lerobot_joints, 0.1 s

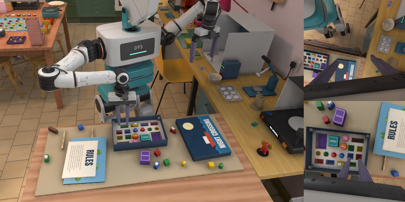R joints 95 52 -98 132 -97 86 104, 353 -193 87, 10 -4 -99, -39 -92 0, 30. L joints -12 129 41 112 135 -95 42, 337 284 335, 0 0 -100, 0 100 0, 128. Torso joints 352. Base. Camera 1193 -567 931, -67 43 -61, 51 86 5
{"right_j1.pos": 94.8, "right_j2.pos": 52.0, "right_j3.pos": -97.9, "right_j4.pos": 132.4, "right_j5.pos": -96.9, "right_j6.pos": 86.3, "right_j7.pos": 103.9, "right_grip.pos": 23, "left_j1.pos": -11.9, "left_j2.pos": 128.9, "left_j3.pos": 40.8, "left_j4.pos": 111.8, "left_j5.pos": 134.5, "left_j6.pos": -95.0, "left_j7.pos": 42.3, "left_grip.pos": 100, "t1.pos": 351.9, "forward.pos": 0.0, "left.pos": 0.0, "turn_left.pos": 0.0}

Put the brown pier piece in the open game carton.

{"right_j1.pos": 95.0, "right_j2.pos": 67.6, "right_j3.pos": -98.1, "right_j4.pos": 139.5, "right_j5.pos": -96.8, "right_j6.pos": 85.9, "right_j7.pos": 85.7, "right_grip.pos": 26, "left_j1.pos": -11.9, "left_j2.pos": 128.9, "left_j3.pos": 40.8, "left_j4.pos": 111.8, "left_j5.pos": 134.5, "left_j6.pos": -95.0, "left_j7.pos": 42.3, "left_grip.pos": 100, "t1.pos": 352.0, "forward.pos": 0.0, "left.pos": 0.0, "turn_left.pos": 0.0}
